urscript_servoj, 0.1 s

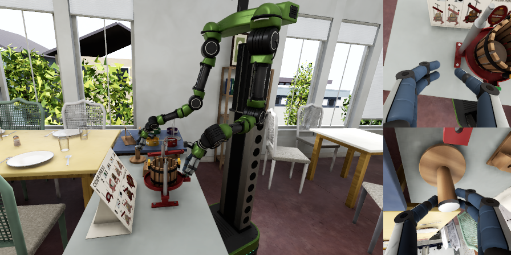R joints 27 6 62 -37 -34 -83, 529 -448 827, 47 9 -88, -4 100 8, 29, tips 0 -23 144, 12 23 146, -12 23 146. L joints 14 -9 98 46 -89 46, 481 207 942, 48 -11 -87, -31 -95 -6, 27, tips 0 23 145, 12 -22 147, -12 -21 146. Torso joints 819. Base. Camera 900 920 1386, -51 -82 -27, -86 51 5
servoj([0.4772, 0.1114, 1.0774, -0.6426, -0.5885, -1.4559]) # right
rq_move(196) # right
set_thumb([0.000, -0.023, 0.144]) # right
set_index([0.012, 0.023, 0.146]) # right
set_middle([-0.012, 0.023, 0.146]) # right
servoj([0.2441, -0.1508, 1.7025, 0.7942, -1.5583, 0.7950]) # left
rq_move(199) # left
set_thumb([0.000, 0.023, 0.145]) # left
set_index([0.012, -0.022, 0.147]) # left
set_middle([-0.012, -0.021, 0.146]) # left
set_torso([0.819])
set_base([0.000, 0.000, 0.0000])

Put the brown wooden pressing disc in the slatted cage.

servoj([0.4767, 0.0896, 1.1497, -0.6027, -0.6284, -1.5045]) # right
rq_move(227) # right
set_thumb([0.000, -0.006, 0.138]) # right
set_index([0.012, 0.008, 0.141]) # right
set_middle([-0.012, 0.010, 0.142]) # right
set_index([0.012, -0.023, 0.146]) # left
set_middle([-0.012, -0.022, 0.146]) # left
set_base([0.000, 0.000, -0.0002])
